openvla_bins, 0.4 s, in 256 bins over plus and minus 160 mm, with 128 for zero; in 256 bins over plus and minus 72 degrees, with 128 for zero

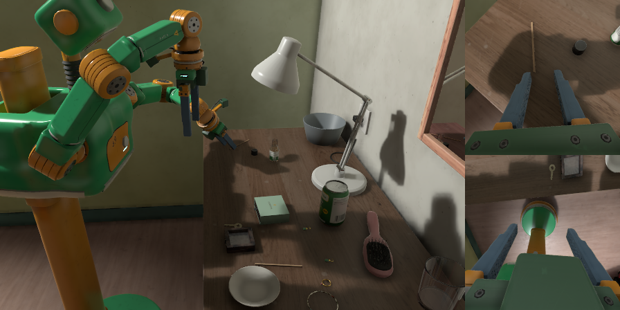R -98 -77 879, 0 88 48, -12 48 -87, 80. L -14 -39 1321, 42 47 77, 72 34 -60, 36. Camera 640, 0 -88 -48

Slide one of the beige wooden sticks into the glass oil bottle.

128 128 128 128 128 128 255 130 126 135 127 128 128 116
